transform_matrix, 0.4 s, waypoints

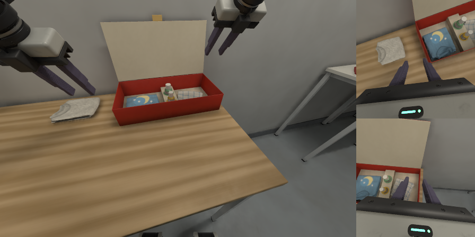R 669 -141 1048, 60 16 -78, 20 -98 -4, 47. L 479 299 984, 43 3 -90, 5 -100 0, 51. Base. Head 0 43. Camera 153 0 1168, 73 0 -68, 0 -100 0
right matrix: 0.774 0.200 0.601 0.669 0.130 -0.979 0.157 -0.141 0.620 -0.043 -0.783 1.048; gripper: 0.047
left matrix: 0.901 0.050 0.431 0.479 0.044 -0.999 0.025 0.299 0.432 -0.004 -0.902 0.984; gripper: 0.051
base: 0.000 0.000 0.000
head: -0.001 0.749

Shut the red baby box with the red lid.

right matrix: 0.566 0.227 0.793 0.688 0.107 -0.973 0.203 -0.077 0.818 -0.030 -0.575 1.100; gripper: 0.053
left matrix: 0.903 0.093 0.420 0.425 0.084 -0.996 0.040 0.363 0.422 -0.001 -0.907 0.977
